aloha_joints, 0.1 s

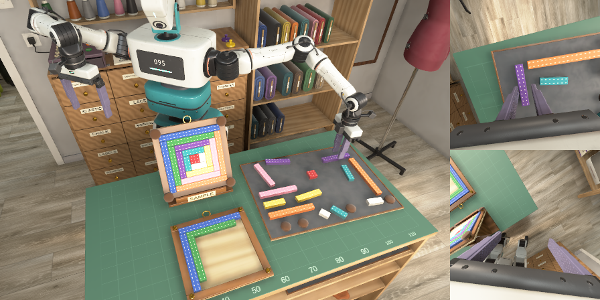R joints 126 29 -99 94 -59 97 -116, 424 -117 343, 0 0 -100, 0 -100 0, 128. L joints 79 131 -108 76 -76 67 -113, -10 735 55, 0 0 -100, 81 58 0, 35. Torso joints 392. Base. Camera 1053 631 939, -68 -27 -68, -37 93 0
[1.379, 2.286, -1.878, 1.330, -1.325, 1.173, -1.973, 0.27, 2.192, 0.514, -1.728, 1.644, -1.024, 1.687, -2.020, 1.00, 0.392, 0.000, 0.000, 0.000]

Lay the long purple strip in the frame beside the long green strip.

[1.378, 2.285, -1.878, 1.331, -1.326, 1.173, -1.972, 0.27, 2.191, 0.515, -1.728, 1.644, -1.024, 1.687, -2.021, 1.00, 0.392, 0.000, 0.000, 0.009]
